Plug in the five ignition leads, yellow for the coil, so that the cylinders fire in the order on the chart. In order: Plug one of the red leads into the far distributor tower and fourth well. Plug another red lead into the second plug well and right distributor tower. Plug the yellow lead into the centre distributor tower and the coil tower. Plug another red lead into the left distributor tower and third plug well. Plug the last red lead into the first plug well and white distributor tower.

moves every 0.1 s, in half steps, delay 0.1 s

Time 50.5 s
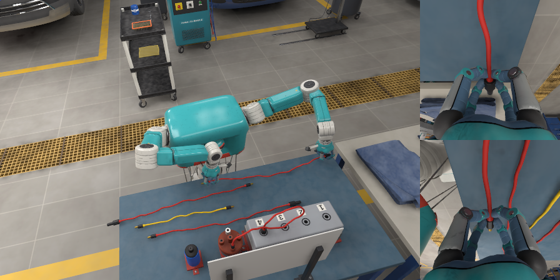C546 R482790457485599496448489415011t500491620i510500620m500515622r485500622e423718440 L631790491519598504417513554016t500509620i510500620m500481623r481500623e620737561

R500496500 Lr545500461
Rt500525480 Li466500469
Ri464500467
R500492498 L498492498498498500500
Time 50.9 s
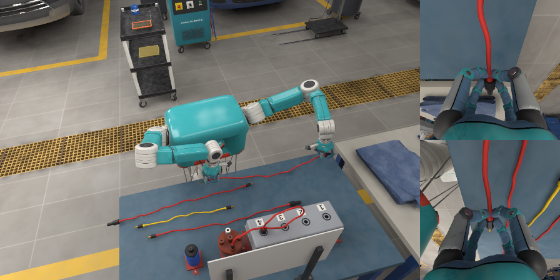C546 R482789457485599496448489415011t500491620i510500621m500515622r485500622e423717440 L631789491518598504417513554016t500509620i510500620m500481624r481500623e620737561

R497484494500502496500e489490505 L497482494494496503500
R496468486497506490500 L494468485491492505500
R495450478494508485500 L491452477487488508500
R494436468492512479500 L488436467481484512500
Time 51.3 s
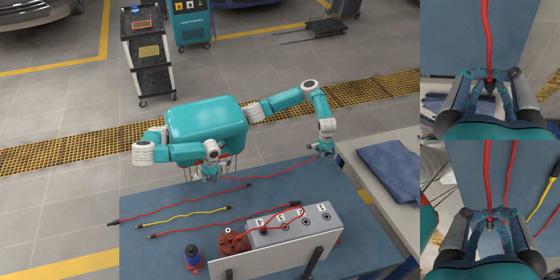C546 R482786456488599496446490417011t500491620i510500621m500515622r485500622e420715441 L631785489516599501415514551016t500509620i509500620m500481624r481500624e620736560

R492424463491514475500 L487422459478480515500
R491416461491516473500 L487418457476478515500
R491414459491516473500e438482523 L485416457476478515500
R493418459491516473500e444484523 L485418455476478515500
